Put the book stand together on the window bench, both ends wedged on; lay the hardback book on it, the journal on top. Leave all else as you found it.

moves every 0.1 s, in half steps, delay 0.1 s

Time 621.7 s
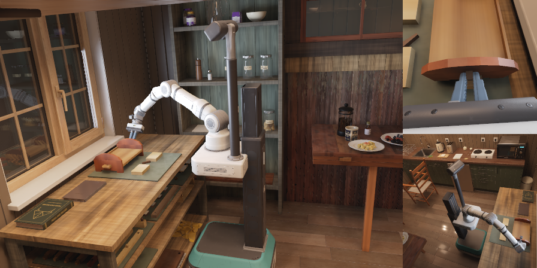C518 R367685802477577441404492527011e442597784

hold
R499500498
hold
R500500500
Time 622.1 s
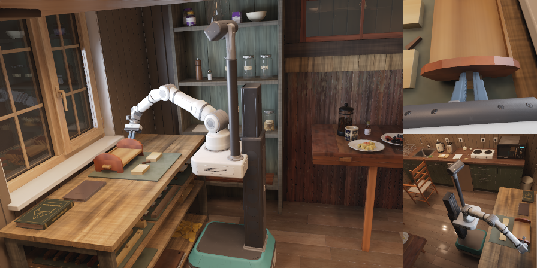C518 R366685802481578440404498528011e441599784

R500502500
R500512500
R499520498
R499520498
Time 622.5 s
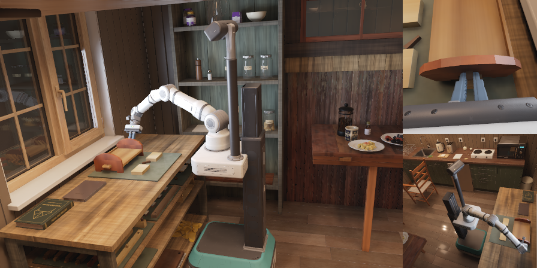C518 R366688802481577440404498528011e440600784

R500514500500500500510
R500508500
hold
hold
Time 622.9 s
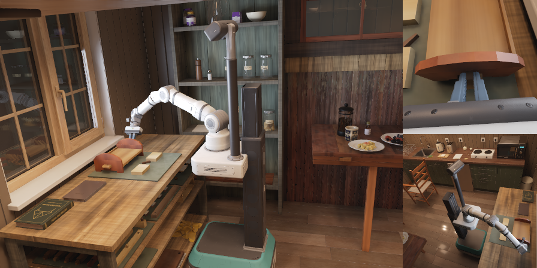C518 R366690802481577439404498528017e440601784

R500496500502500499500
R501480502512500496500
R502466504521500493493
R501470502529500491500
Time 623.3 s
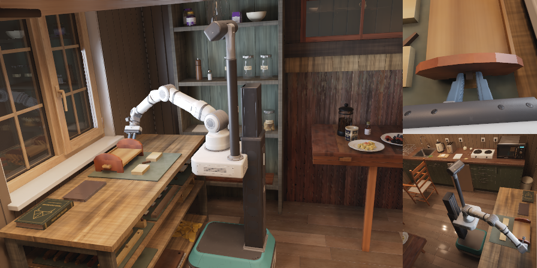C518 R366687803483581444404498528021e440599783

R501488502533500490487
R500500500533500490500
R500502500533502490492
R500502500529500491500
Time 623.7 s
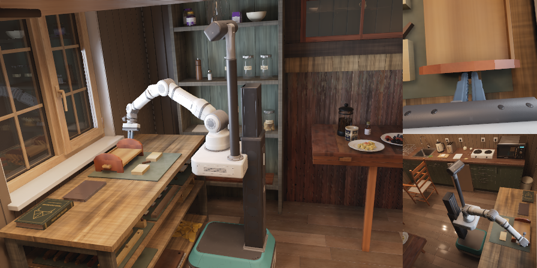C518 R366685803489594467404499528000e440588774

R500504500520500496500
R502512499511500499500
R500516500
R500516500
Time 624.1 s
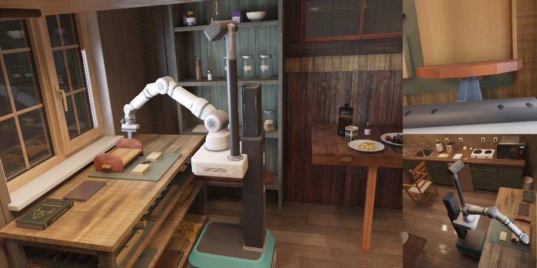C518 R366687803491597477404498528000e439585771

R500516500
R500520500
R500522500
R500526500
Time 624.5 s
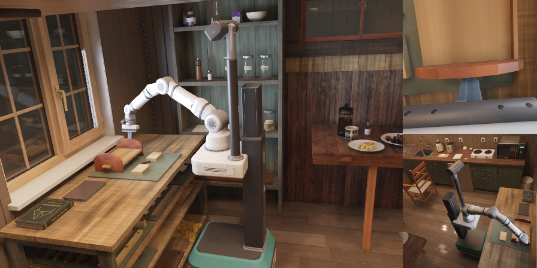C518 R366687803491597477404497528000e439586771

R500530500
R500534500
R500536500501500497500
hold
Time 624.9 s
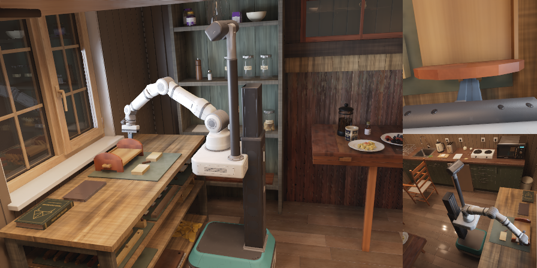C518 R366688803491597477404497528000e439586772

hold
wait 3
R499510498
R500488500497500499510
R504458507494500501506
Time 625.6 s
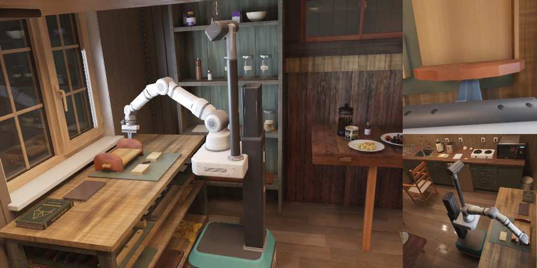C518 R366688803491597478404498528000e439587771

R507432512489502506512
R505412506494504510500
R505402493499506512520
R509402475502514512500
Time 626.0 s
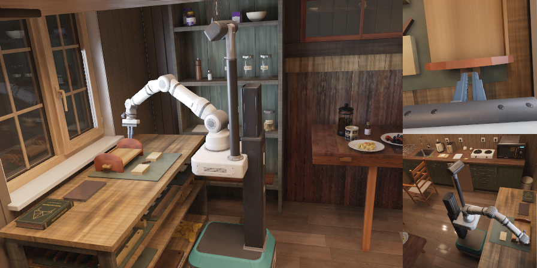C518 R366675805488595473404496529011e443580772

R515418468499524512508
R518450461494530510500
R520480456490534507505
R521496455488536504500
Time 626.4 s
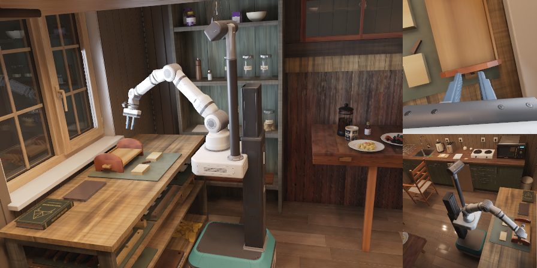C518 R369658798475594475411488544028e453565764

R520498456488534504504
R520498456488534504500
R521498458488536504505
R523498458490536503500
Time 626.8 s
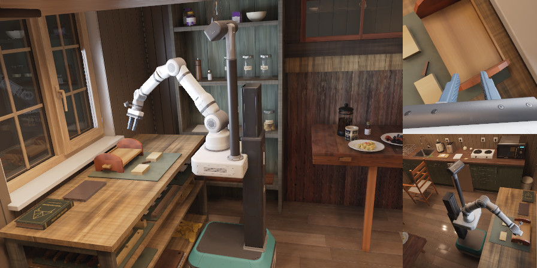C518 R374657787464590475429491569042e462555757

R522500457490536503505
R522500457490536503500
R522500457489536501505
R522498457491536500500
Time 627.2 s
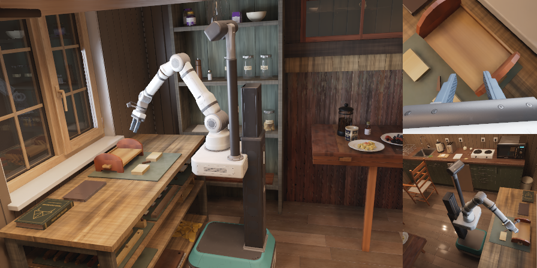C518 R379657778456587480450495587052e469548750

R522500457492536502505
R524500456492536502500
R526500455492536502504
R524500456494536501500
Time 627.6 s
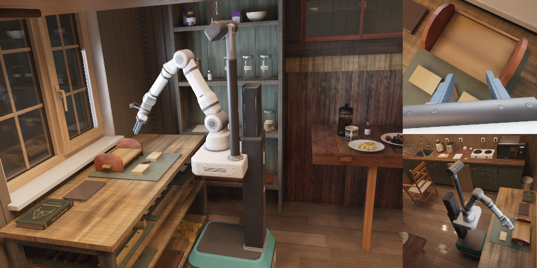C518 R384657769450586487476501597061e475543743

R522504457494536501503
R521510462494536501500
R520516469494536501500
R517522476493536499500
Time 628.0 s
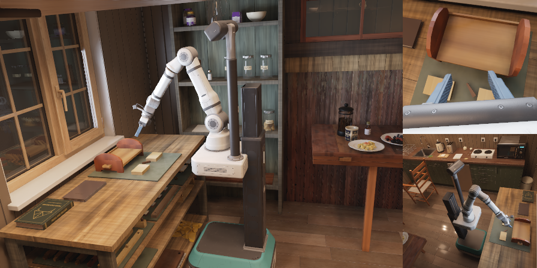C518 R389659760447585497504506600064e479541737

R513528482494536497500
R511536490495536496500
R508540494496536497500
R507542496498536496500
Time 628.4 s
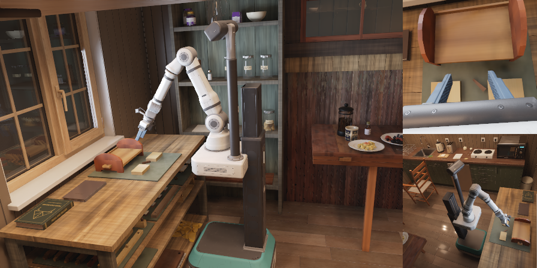C518 R391664756449586506527509596064e477541735

R506544499500536496500
R506544499500538496500
R508544498501538497500
R508544498503536496500
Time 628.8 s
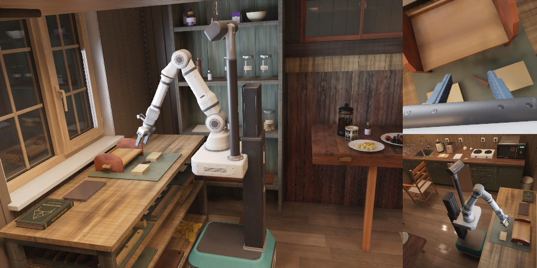C518 R393675756456588521556509582064e467546733

R508544498504536495500
R507544496507536496500
R507542496508536498500
R508542498508536498500
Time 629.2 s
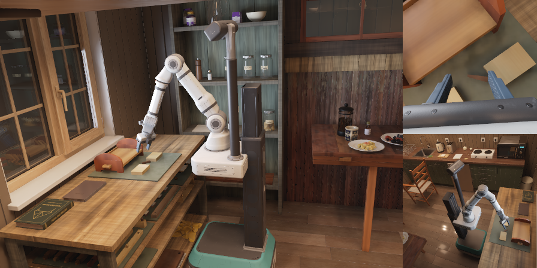C518 R394684755465588533574505567064e459550730

R509540500508536498500
R505534502509530500500
R503526501507522501500
R501514502504512500500
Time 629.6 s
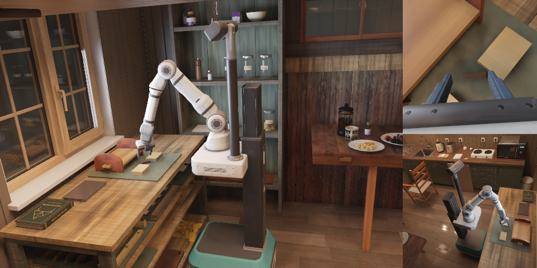C518 R396692755476586546589501546064e449557726

hold
hold
R508514494500502500500
R512528489500506500500
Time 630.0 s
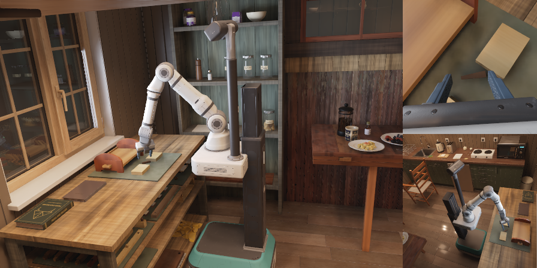C518 R396694755478585549591500541064e446559725

R510530493
R503524501
R499520507
R496518509
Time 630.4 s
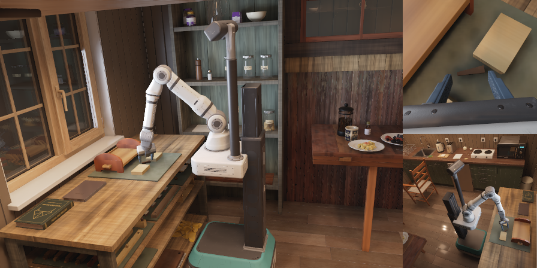C518 R397701754480585549592500538064e442564725

R497518511
R497516511
R497510506
hold
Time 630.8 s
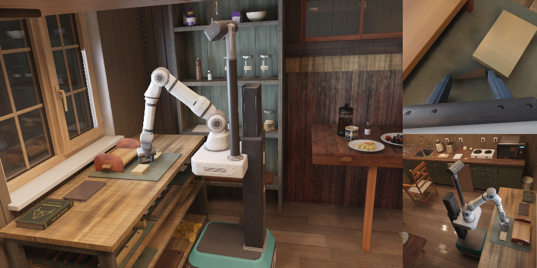C518 R397704756480585549592500538064e439566726

hold
R502498499500500500479
hold
R500500500
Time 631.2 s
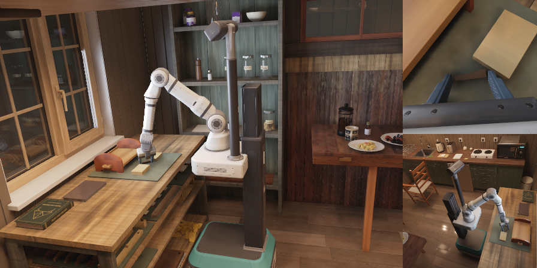C518 R397704756480585549592500538064e439566726

hold
hold
hold
R500498500
R500482500
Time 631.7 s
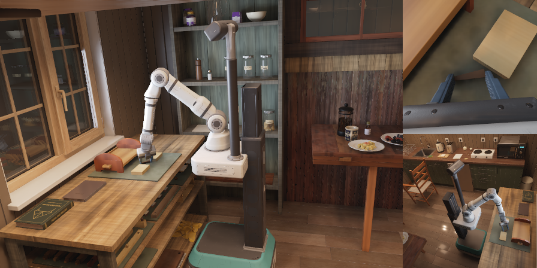C518 R397704756480585549592500538055e439566726

R500466500
R500460500
R500466500
R500478500
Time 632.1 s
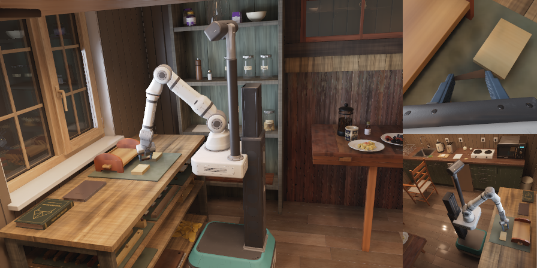C518 R396697756480585549592500538055e445561726

hold
hold
hold
R490480507505510497500
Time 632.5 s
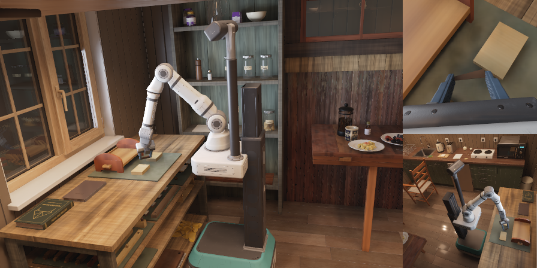C518 R396696756480585549592500538055e445560726

R480458513509520495500
R475448513505526493500
R475448513499528489500
R475452513493530488500
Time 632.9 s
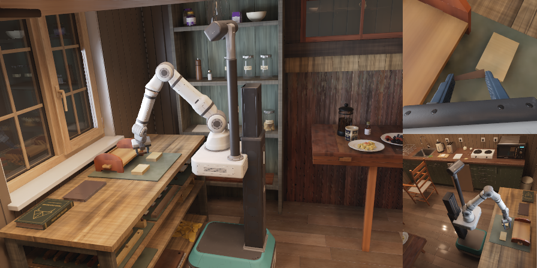C518 R392686759493584554598494521055e447559725

R474462511487530489500
R471474509481528490500
R468484508477526491500
R467492506475522491500
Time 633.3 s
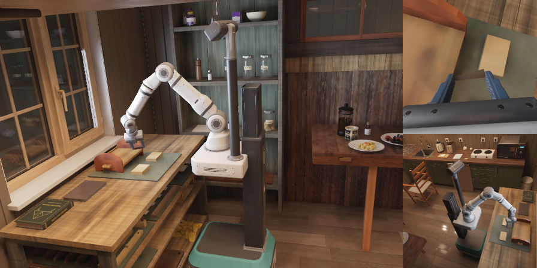C518 R386680761509589545599488504055e446560728

R465498507471520493500
R465502507469518496500
R464502505468514499500
R466502504468512499500
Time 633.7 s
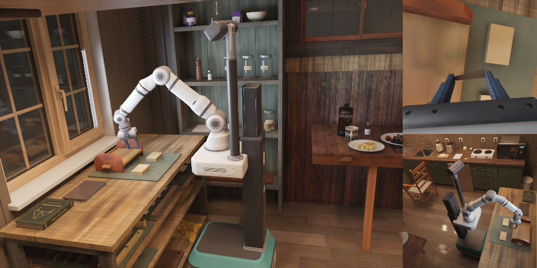C518 R378679763519596519598482493055e440567737

R466504504466512500500
R466506504465510502500
R468508503466508504500
R471510501466506504500
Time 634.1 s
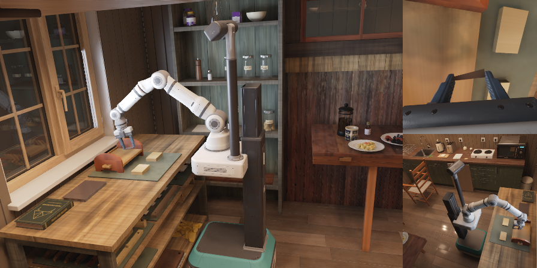C518 R371681763518598493598481490055e436574745

R471512501465504507500
R471512501465504507500
R473514501466504509500
R473516501467504510500
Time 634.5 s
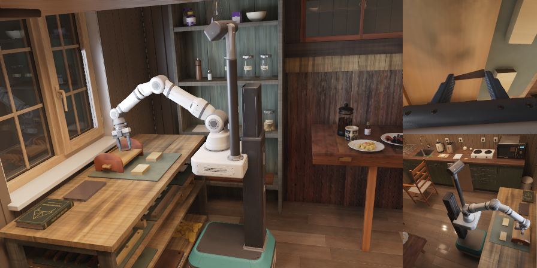C518 R364683764513594468598483492055e433582754

R476514501467502510500
R480514501472502510500
R484516499478502509500
R491520500488500507500
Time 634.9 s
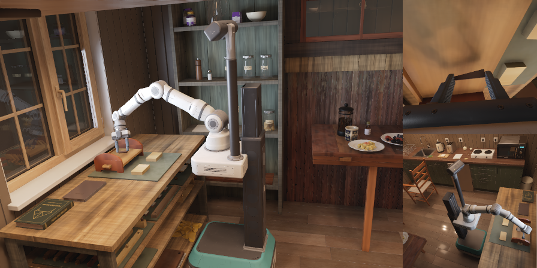C518 R360686764507586450599489494055e431589759

R497526499495500503513
R500516500
R500506500
hold
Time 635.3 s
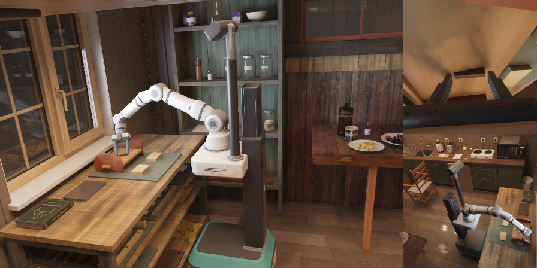C518 R359690764505584447599490494068e430593761

R500496500
R500474500498502501500
R501454497495504503496
R498456496489512508500
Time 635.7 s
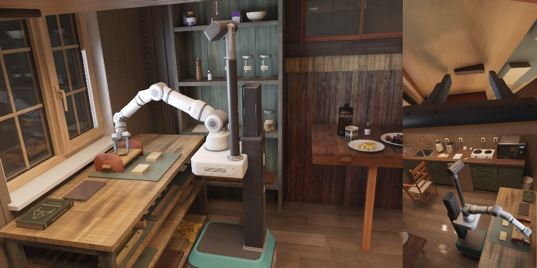C518 R359687764504584446599491493068e430592761

R498470496484520513493
R498478496481524515500
R497478495481526515497
R495478496482528516500
